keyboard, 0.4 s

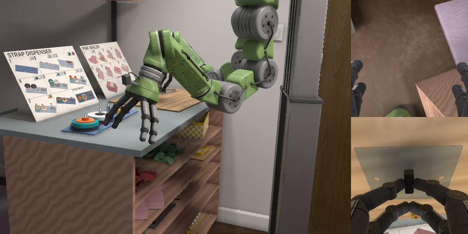R -68 370 2105, -27 94 21, -59 1 -81, 7, tips 19 -12 146, 18 12 146, -18 5 143, -18 -6 143. L -119 316 1101, -33 91 -26, -75 -8 66, 126, tips 18 74 147, 18 -74 147, -18 -74 147, -18 74 147. Base. Camera 449, 1 24 97, 100 -3 0

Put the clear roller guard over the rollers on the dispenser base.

R> a30 r2 s45 q16 x7
